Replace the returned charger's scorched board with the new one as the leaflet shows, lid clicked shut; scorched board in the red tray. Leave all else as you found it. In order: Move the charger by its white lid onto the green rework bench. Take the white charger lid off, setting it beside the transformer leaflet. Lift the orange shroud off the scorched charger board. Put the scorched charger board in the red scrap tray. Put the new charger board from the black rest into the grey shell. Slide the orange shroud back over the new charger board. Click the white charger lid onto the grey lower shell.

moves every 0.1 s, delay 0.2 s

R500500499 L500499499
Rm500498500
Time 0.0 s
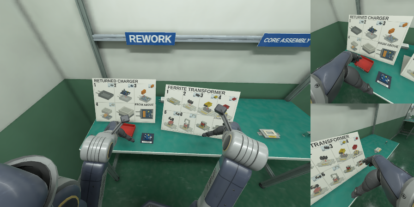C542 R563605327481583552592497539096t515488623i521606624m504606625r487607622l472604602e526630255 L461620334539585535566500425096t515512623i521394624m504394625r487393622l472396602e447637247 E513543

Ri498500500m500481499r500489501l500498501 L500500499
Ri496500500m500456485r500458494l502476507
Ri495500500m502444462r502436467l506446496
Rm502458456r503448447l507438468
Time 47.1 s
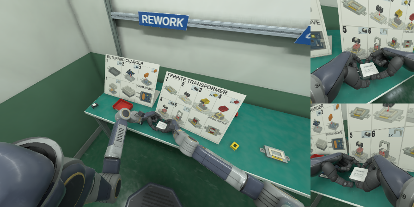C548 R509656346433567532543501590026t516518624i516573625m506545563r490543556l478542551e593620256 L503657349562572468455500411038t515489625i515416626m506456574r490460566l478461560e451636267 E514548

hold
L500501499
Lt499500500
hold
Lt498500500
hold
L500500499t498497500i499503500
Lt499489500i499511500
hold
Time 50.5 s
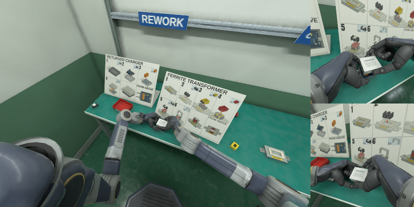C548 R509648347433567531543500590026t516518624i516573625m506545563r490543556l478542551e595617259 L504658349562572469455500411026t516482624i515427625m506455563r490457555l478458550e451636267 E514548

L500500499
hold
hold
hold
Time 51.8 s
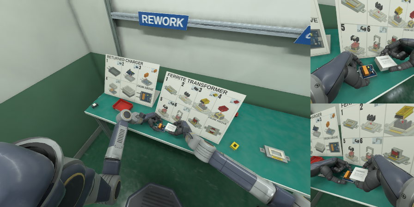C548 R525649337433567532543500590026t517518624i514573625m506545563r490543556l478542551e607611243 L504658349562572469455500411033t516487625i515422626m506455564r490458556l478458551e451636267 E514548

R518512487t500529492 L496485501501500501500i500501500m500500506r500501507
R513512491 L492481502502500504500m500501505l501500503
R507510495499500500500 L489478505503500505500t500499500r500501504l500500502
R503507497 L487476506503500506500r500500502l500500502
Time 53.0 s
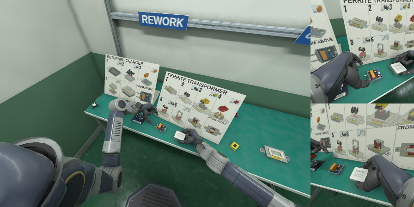C548 R535657331433567531543501590028t516516624i514574625m506545563r490543556l478542551e609609233 L496642353551582474455500411037t515489625i515417625m506456574r490459566l478461559e452635274 E514548

Rt500493500i501509500m500499505r500498504l501498503
Rt500495500i501507500m500499506l500499503
Rm500500506r500498507l500499504
Rt499500500m500500506l500499502
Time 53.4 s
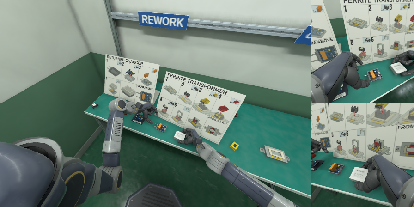C548 R535658331433567531543501590036t516511624i514581625m506544565r490542558l478541552e609609233 L496642353551582474455500411037t515489625i515417625m506456574r490459566l478461559e451635274 E514548

Rm500500505l501498504
R500496499m500499504r500500502
R499491500t500505500i500496500m500500503r500499503l501499504
R495485502501500500500i500495500
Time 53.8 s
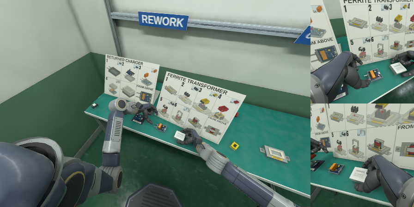C548 R535657331433567531543501590039t515510624i515583625m506544572r490541563l478539557e609609233 L496642353551582474455500411037t515489625i515417625m506456574r490459566l478461559e451635274 E514548

R491482504i500495500
R481482509t500499500i500499500
R473485516501501501500t501506499i501493499m500500499r500500499l500501499e489511528
R467491519t500502500i500499500m500500499r500501500l500501500
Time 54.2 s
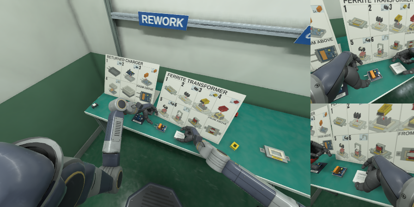C548 R532651333433567532543500590032t515514624i515578625m506544575r490540566l479539560e609608238 L496642353551582474455500411037t515489625i515417625m506456574r490459566l478461559e451635274 E514548

R465497520501501501500t501506500i501494500
R465503519501501501500t500499501i500503501m500500501r500500501l500500501
R469507517501501501500t500499500i500502500m500500501e472518521
R477508513
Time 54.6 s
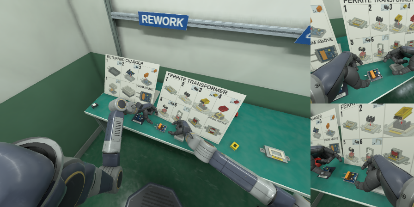C548 R516648342432565533544500590026t515518624i516574625m506544574r490541566l479540560e599617250 L496642353551582474455500411037t515489625i515417625m506456574r490459566l478461559e452635274 E514548

R486506508 L500499499
R493503503
hold
hold
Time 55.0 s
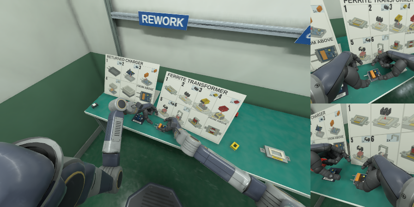C548 R509651346432565534545501590029t515516624i515577625m506544575r490540566l479539560e592620255 L496642353551582474455500411037t515489625i515417625m506456574r490459566l478461559e452635274 E514548

hold
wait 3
R498501499
R496503500501499500500
R494506500
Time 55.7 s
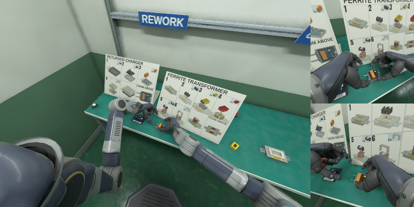C548 R509651347432565534545500589029t515516624i515577625m506544575r490540566l479539560e592621255 L496642353551582474455500411037t515489625i515417625m506456574r490459566l478461559e452635274 E514548

R494509500500499501500
R496507500
R499505499
hold
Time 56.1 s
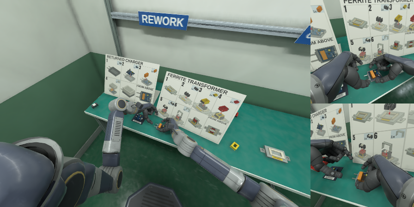C548 R506654347431564533543500590029t515516624i515577625m506544575r490540566l479539560e590622255 L496642353551582474455500411037t515489625i515417625m506456574r490459566l478461559e452635274 E514548

hold
hold
Rt500509500i500492500
Rt500512500i500489500
Rt500505500i500494500
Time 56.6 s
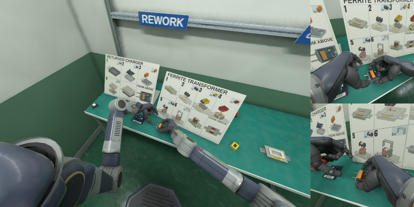C548 R506655347431564533543500590029t515516624i515577625m506544575r490540566l479539560e589623254 L496642353551582474455500411037t515489625i515417625m506456574r490459566l478461559e452635274 E514548

Rt500504499i500496499m500500499r500500499l500500499
Rt501508498i501492498m500500497r500500497l500500497
Rt501512498i501489498l501500497
Rm500500497r500500497
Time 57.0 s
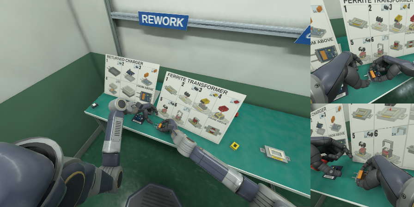C548 R506655347431564533543500590016t515525624i515569625m506544574r490540566l478539560e589623254 L496642353551582474455500411037t515489625i515417625m506456574r490459566l478461559e452635274 E514548

Rm500500497r500500497l501501498
Ri501490498m500500497r500500497l501500498
Rm500500497r500500497l500500498
Rm500500497r500500497l500500498
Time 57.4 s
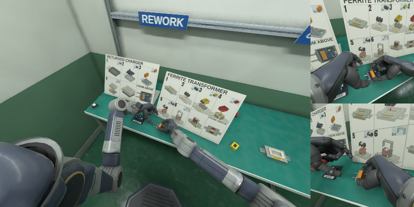C548 R506655347431564533543500590014t516527624i515567625m506544569r490540561l479540555e589623254 L496642353551582474455500411037t515489625i515417625m506456574r490459566l478461559e452635274 E514548

R500498499 L501501498501500501500t500493500i500508500
R500495499m500500497r500501497l500501498 L503504496502500503500t500498500i500503500
R500490499 L507509494503500506500t501488499i501512499m500500498r500500498l501500499
R500485499t500510497m500500497l500501498e506493508 L512515492505500510500t500496500i500505500m499500500r500501500l501500500
R504484497 L512515491505500510500i500505500m500500501r500500501
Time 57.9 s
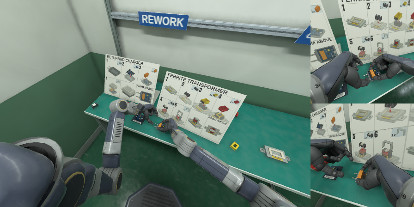C548 R506653347431564533543500590014t516527624i515567625m507544565r490541558l479541553e590622255 L497645352547585476455500411029t515484624i515423625m506456574r490459566l478461559e452635272 E514548

R512486493m500501498r499501499 L508511493504500507500i500499500m500500501r500500501l500500501
R522491488 L505506496503500504500t501490498i501511498m500500499r500500499l500500499
R532497483500501499500e524488477 L502502497502500502500t500497500i500502500m500499500r499500500l500500501
R532500483i502489497r500502499l500501499e523487476 Lt500493499i500506499m500500499r500500499l500500499
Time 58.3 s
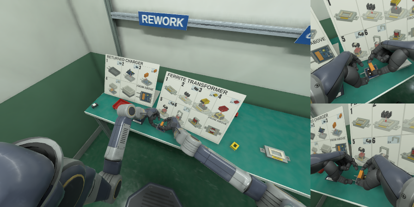C548 R512647344431564533543500590014t515527624i515568625m507545563r490541557l478541552e596619253 L501650350537591482455500411022t515479624i516429625m506456574r490460566l479461559e451636268 E514548

R524501487e517489481 Lt499503501i499496501m500500501r500500501l500500501
R514501492500500500500e510493489
Re505496497
R500499499 Lt500501500
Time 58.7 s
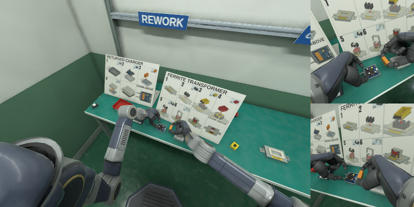C548 R522648339431564534545500590015t515527624i516567625m507545563r490543556l478542551e603614244 L501650349536591482455501411018t515477624i515430625m506456574r490460566l478461559e451636268 E514548

hold
hold
hold
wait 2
L502501499
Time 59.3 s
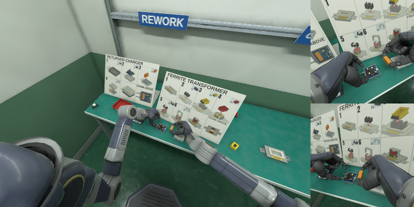C548 R523648339431564534545500590015t515526624i516567625m507545563r490543556l478542551e604614244 L501650349536591482455501411019t515478624i515429625m506456574r490460566l478461560e451636267 E514548

L504502498
L507504496499500500500
L508506495
L506507496
L504506497
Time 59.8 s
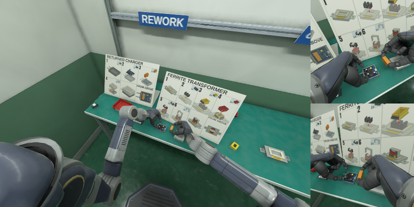C548 R523648339431564534545500590015t515526624i516567625m507545563r490543556l478542551e604614244 L503652349536591482455500411019t515478624i515429625m506456574r490460566l478461560e451636267 E514548

L502505498
L500503499
hold
hold
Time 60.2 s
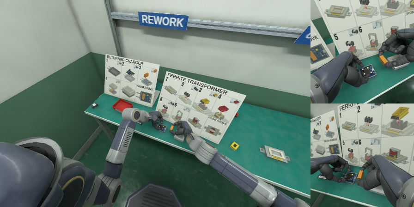C548 R523648339431564534545500590015t515526624i516567625m507545563r490543556l478542551e604614244 L505655348536591481455500411019t515478624i515429625m506456574r490460566l478461560e451636266 E514548

Lt500496500i500504500
Lt500495500i500505500
L500500499t500495500i500505500
Lt500496500i500505500
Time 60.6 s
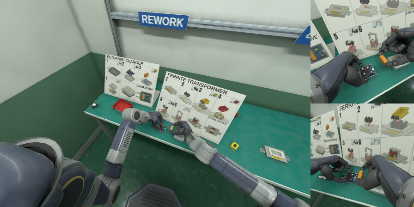C548 R523648339431564534545500590015t515526624i516567625m507545563r490543556l478542551e604614244 L505655348536591482455500411015t515475624i515432626m506456574r490460566l478461560e451636266 E514548

Lt500496500i500504500
Lt500498499i500503499
Lt501495498i501506498m500500497r500500497l501500498
Rt502510498i501490497 Ll501500497
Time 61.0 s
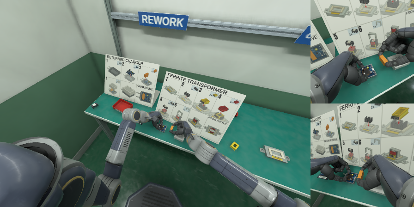C548 R523648339431564534545500590015t515526624i516567625m507545563r490543556l478542551e604614244 L505655348537591482455500411011t515472625i515435626m506456574r490460566l478461560e451636265 E514548

Lt500494499m500500497r500500497
Lt500494499i500505499m500500497r500500497l500500497
Lm500500497r500500497
Lt500492499i500507499m500500497l500499498
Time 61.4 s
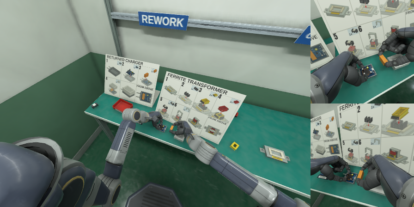C548 R523648339431564534545500590015t516526624i515567625m507545563r490543556l478542551e604614244 L505655348536591482455500411010t515472624i516436625m506456571r490460563l479461557e451636265 E514548

L499498499t501491498i501508498m500500497r500499497l501499498
L499496499m500500497l501499498
L500492500i502509498m500500497r500499497l500499498
L499489500m500500497l500499498
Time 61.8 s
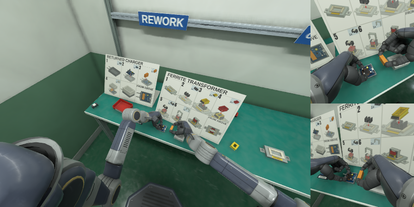C548 R523648339431564534545500590015t516526624i515567625m507545563r490543556l478542551e604614244 L505654348536591481455500411009t515471624i515436625m506456567r490459559l479460554e451636266 E514548

L496485501i500503499r500499498
L491482504500499500500t499505502i499494502m500500509r500501508l500502507
L488485507500498500500m500501507r500501506l500502505
L491493504t499505502i499494502
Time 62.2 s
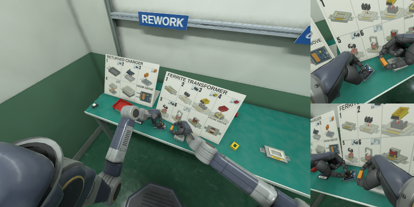C548 R523648339431564534545500590015t516526624i515567625m507545563r490543556l478542551e604614244 L502647349537591482456500410001t516465623i516441625m507457569r490460561l479460555e451636268 E514548

Lm500500502r500500502l500500502
Lm500500502r500500502
Rt500511498i501491498 Lt500501500i500499500m500500502
L499500499500499500500t500509500i499491500m500499502
L499500499500497500500r500500501
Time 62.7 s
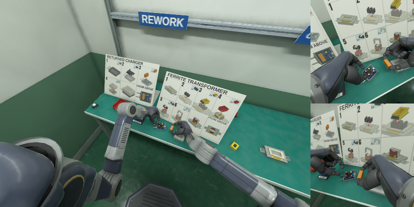C548 R523648339431564534545500590015t516526624i515567625m507545563r490543556l478542551e604614244 L501646350537591482457500410006t515469624i516438626m507457573r490460565l478461559e451635270 E514548

L499501499500495500500
L498502498500493500500
L498503498500491500500i500499500
L498503498501490500500
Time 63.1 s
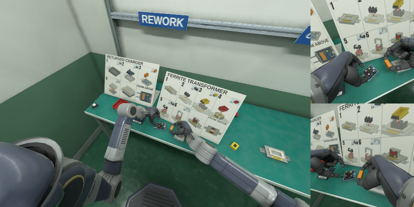C548 R523648339431564534545500590015t515527624i515567625m507545563r490543556l478542551e604614244 L500647350538591484462500407019t515477624i515429626m507456574r490460566l478461559e451636267 E514548

L497504498501489500500
L497504499500488500500
L498504498500488500500
L498503498500489500500
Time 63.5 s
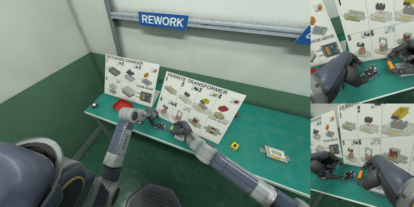C548 R523648339431564534545500590015t515527624i515567625m507545563r490543556l478542551e604614244 L499649350540591492480500402020t515478624i515429626m507456574r490460566l478461559e450636262 E514548

L498502498500491500500
L498502499500494500500
L499501499500497500500
hold
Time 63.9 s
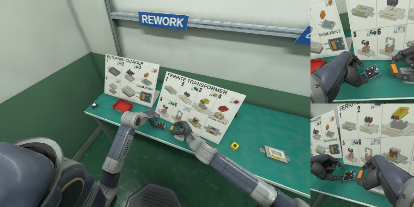C548 R523648339431564534545500590015t515527624i515567625m507545563r490543556l478542551e604614244 L499650350541591497493500400020t515478624i515429626m507456574r490460566l478461559e449636259 E514548

hold
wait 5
L502501499
Rt499510497i502490497 L505502499
L508504499
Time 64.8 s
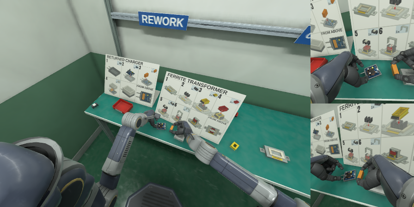C548 R523648339431564534545500590015t515527624i515567625m507545563r490543556l478542551e604614244 L499650350541591498494500400020t515478624i515429626m507456574r490460566l478461559e449636258 E514548

L509506499501501500500
L508507498
L505507498
Rt502510498i501490498 L501505499
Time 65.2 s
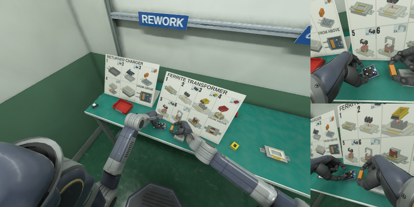C548 R523648339431564534545500590015t514526624i516567625m507545563r490543556l478542551e604614244 L502653350541591498493501400020t515478624i515429626m507456574r490460566l478461559e448636258 E514548

L500503500
L499502499
hold
hold
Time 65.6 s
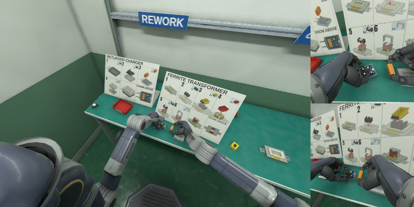C548 R523648339431564534545500590015t514526624i516567625m507545563r490543556l478542551e604614244 L503655350541591498493501400020t515478624i515429626m507456574r490460566l478461559e448636258 E514548

Lt500495500i500506500
hold
Lt500495500i500507500
Lt500495500i500505500
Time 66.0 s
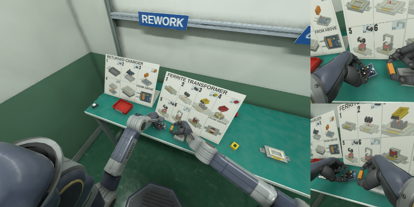C548 R523648339431564534545500590015t514526624i516567625m507545563r490543556l478542551e604614244 L503655349541591498493501400014t515474624i515433626m507456574r490460566l478461559e448636258 E514548

hold
Lt500497499i501505498m500500499r500500499
Lt501494498i502509497m500500497r500500497l501499498
Li501508498
Lt501491498i501508498m500500497r500500497l501500497
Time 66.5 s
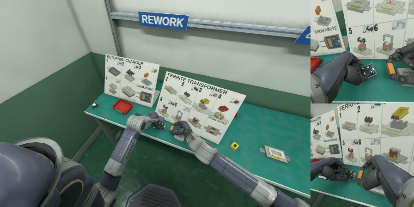C548 R523648339431564534545500590015t514526624i516567625m507545563r490543556l478542551e604614244 L503655349541591498493501400011t515473625i515436626m507456574r490460566l478461559e448636258 E514548

Lm500500497r500500497l500500498
Lm500500497l500500498
Rt503510498 Lt500492498m500500497r500500497l500500498
hold
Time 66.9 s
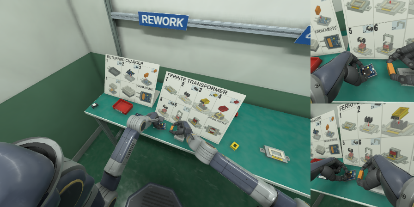C548 R523648339431564534545500590015t514526624i516567625m507545563r490543556l478542551e604614244 L503655349541591498493501400011t515472624i515437625m507456569r491460561l479460555e448636258 E514548

Lm500500497r500499498l500499498
L499499500
hold
Lm500500498r499499499l500499499
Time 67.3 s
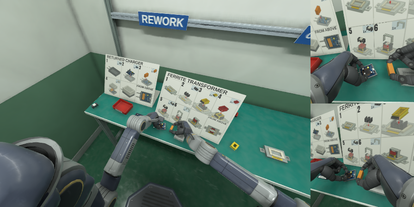C548 R523648339431564534545500590015t517526624i516567625m507545563r490543556l478542551e604614244 L503655350541591498493501400011t515472624i515437625m507456566r491459559l479459553e448636258 E514548

Rt500510498
hold
L500499499500501500500t501492498r500499499
L500499499500503500500
L499499499500505500500
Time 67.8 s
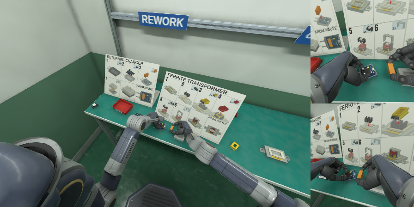C548 R523648339431564534545500590015t516526624i516567625m507545563r490543556l478542551e604614244 L503655350541591498493501400011t515472624i515437625m507456564r490459558l478458552e448636258 E514548

L499499500500507500500
L499499500500509500500
L500499500500510500500
L500500500500510500500
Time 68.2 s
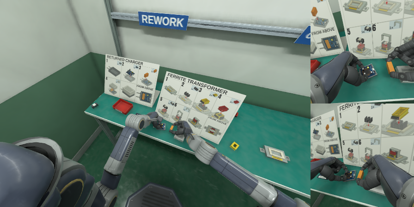C548 R523648339431564534545500590015t516526624i516567625m507545563r490543556l478542551e604614244 L503655349540591494484500401011t515472624i515437625m507456564r490458558l478458552e449636260 E514548

L499499500500509500500
L499499500500509500500
L499500499500510500500
L500499499500508500500
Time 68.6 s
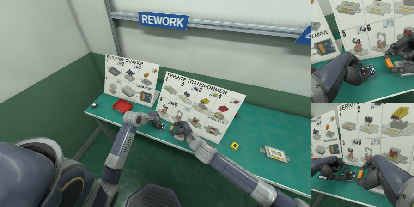C548 R523648339431564534545500590015t516526624i516567625m507545563r490543556l478542551e604614244 L503655350539592488470500405011t515472624i515437625m507456564r490458558l478458552e450636263 E514548

L500499500500505499500
L499499499
L499498499500500500500
L499497499
